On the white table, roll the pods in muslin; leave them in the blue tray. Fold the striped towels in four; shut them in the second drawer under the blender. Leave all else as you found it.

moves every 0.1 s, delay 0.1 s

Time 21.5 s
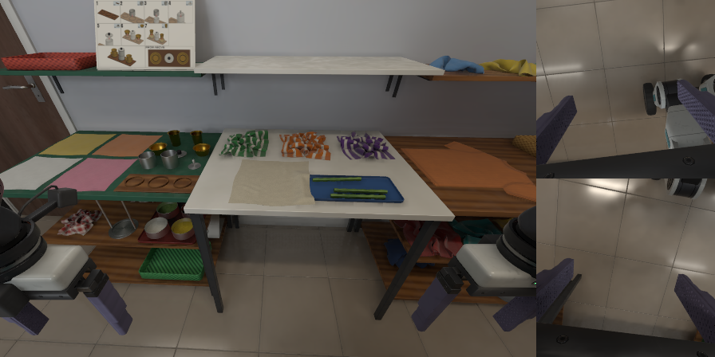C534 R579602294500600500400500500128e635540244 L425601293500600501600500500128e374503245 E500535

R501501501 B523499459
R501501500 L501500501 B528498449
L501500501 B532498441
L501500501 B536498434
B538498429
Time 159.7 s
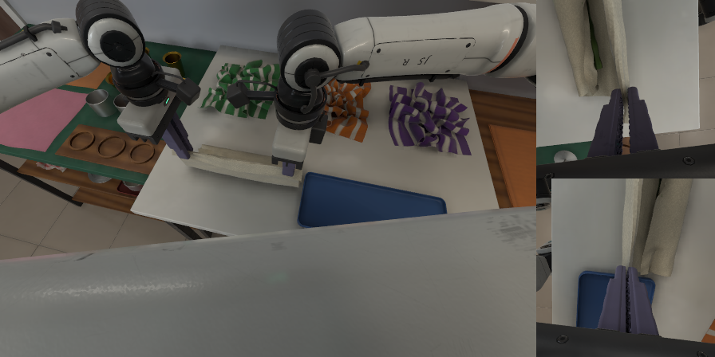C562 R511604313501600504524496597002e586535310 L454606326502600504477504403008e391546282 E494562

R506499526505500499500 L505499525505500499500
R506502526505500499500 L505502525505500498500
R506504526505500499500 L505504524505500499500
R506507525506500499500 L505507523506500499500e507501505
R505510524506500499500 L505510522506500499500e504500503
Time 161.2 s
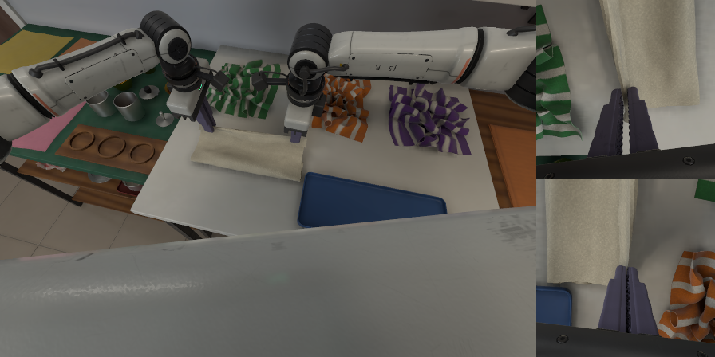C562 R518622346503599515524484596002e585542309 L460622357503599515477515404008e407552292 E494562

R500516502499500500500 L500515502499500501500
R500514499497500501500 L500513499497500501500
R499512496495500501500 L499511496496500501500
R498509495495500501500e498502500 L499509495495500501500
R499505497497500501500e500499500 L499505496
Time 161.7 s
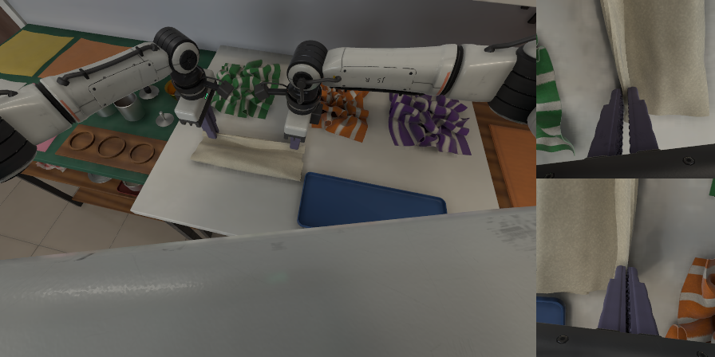C562 R518630347502599510524490597002e583546309 L460630357502599510477510403008e412555292 E494562

hold
L500500500
R500500499
hold
R500500500500500500518 L500500500500500500512
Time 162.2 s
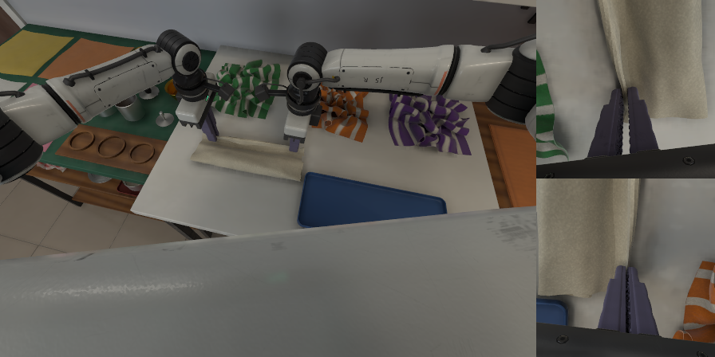C562 R518631346501600507524492597002e583546309 L460632356502600507477507403008e413555293 E494562

R501501502499499500500 L500500502
R501501504 L501500504499501500500
L501500503
R500500502 L501500501
R501500505 L500500504
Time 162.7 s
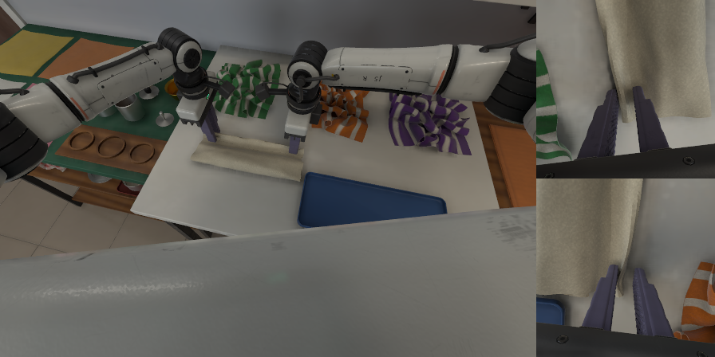C562 R518632347501600506523493597020e582546309 L461632357502600506476506403020e415555293 E494562

R502500509 L502501509
R503501511 L503501511
R502501511 L503501511
R502501510 L502501511
R502500510500500500503 L502499511501500501503
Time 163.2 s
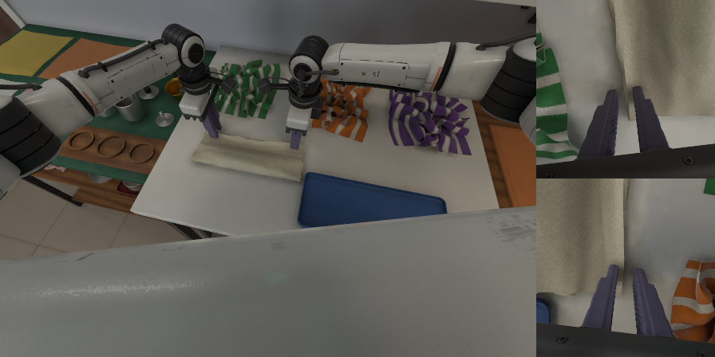C562 R520632351501600506523493597020e581546310 L461632362502600506476506403020e420555295 E494562

R501494506 L501493507
R500487502500500500506 L500487502500500500506
R500484500 L500485500
R500485498500500500508 L499486497
R499490483499500500500 L495490485499500500500e481495496
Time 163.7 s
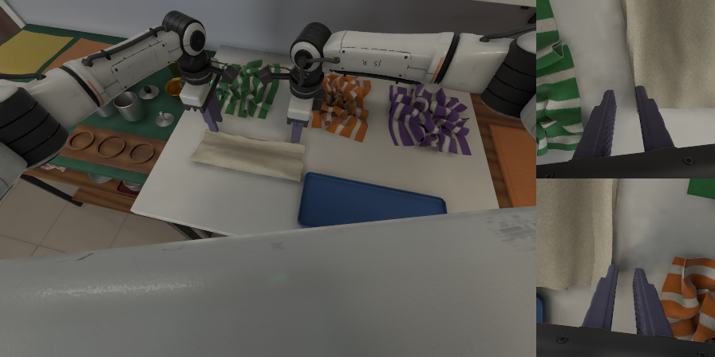C562 R520627354501600506523493597020e581544310 L462628365502600506476507403026e422552297 E494562

R496494468498500500500 L491494472498500501504e472497492
R495496461497500500500 L489496466497500501500
R496497461496500500504 L489497465496500500500
R496498461496500501500 L490497466496500500500
R495499463497500501500 L490499468497500501500
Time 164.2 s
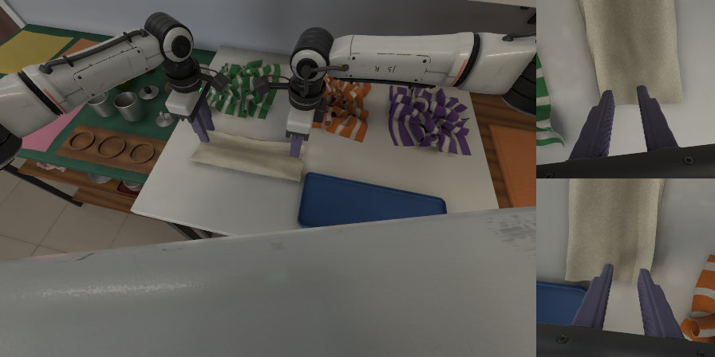C562 R518624336501600502523498597032e587543308 L457624349501600502476502403030e405552290 E494562

R498505478 L494506480
R500513493 L498513493498500500503
R500516500 L500515500
R499514500499500500500 L500514501
R499510500 L500511500
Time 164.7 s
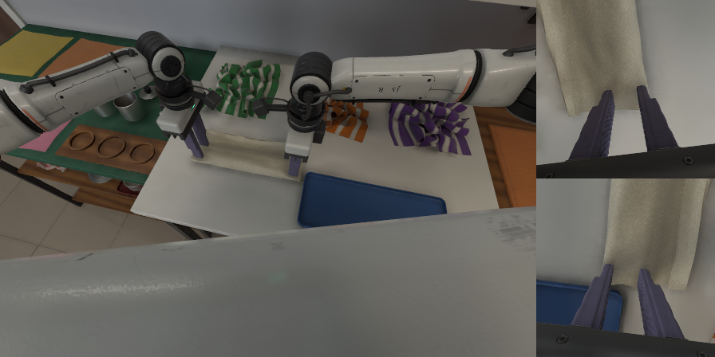C562 R517628328500600500523500597032e588546307 L455628342500600500476500403030e402554288 E494562

R500508500 L500508500
R501505500 L500505500500500500497
hold
hold
L500500500500500500509
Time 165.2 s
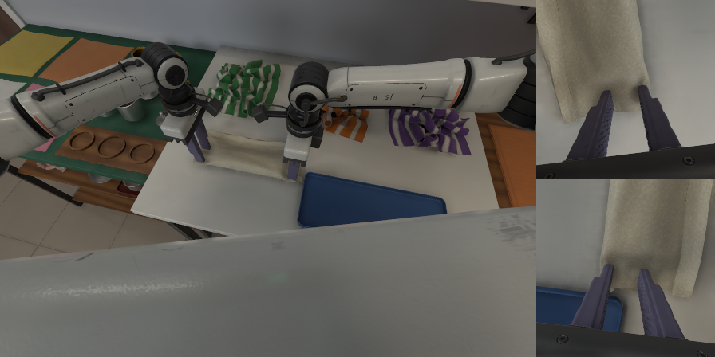C562 R517632328500600500523500597032e587547307 L455632342500600500476500403033e403556288 E494562

hold
hold
R500502500 L500502500500500500497
R500505500 L500505500
L500507500
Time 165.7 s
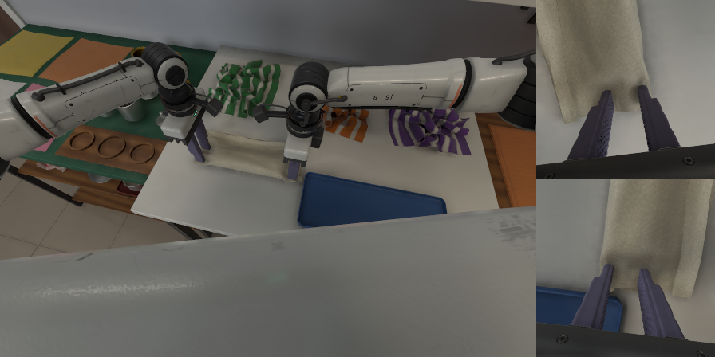C562 R517632328500600500523500597032e587548307 L455632342500600500476500403032e403556288 E494562

L500506500
R500502500
R500503500
R501503500500500500490 L500505499499500500493
R501503500500500500490
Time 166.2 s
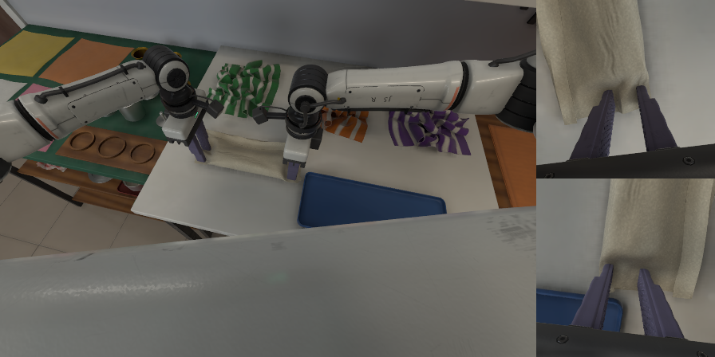C561 R517633328500600500523500597032e587548308 L455633342500600501476501403022e403557288 E494562

R501503500500500500490
L499504498
R501504500
R501504500499500499503 L499505499
R501503500499500499496 L499505499499500501494
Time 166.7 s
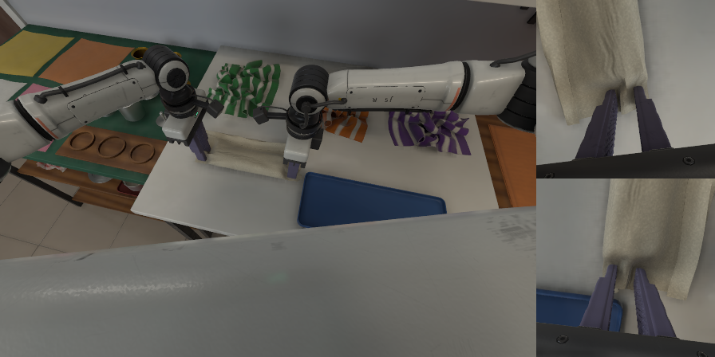C561 R517633328500600500523500597025e587548307 L455633342500600500476500403022e403557288 E494562

hold
hold
hold
R501504500 L499504499
hold
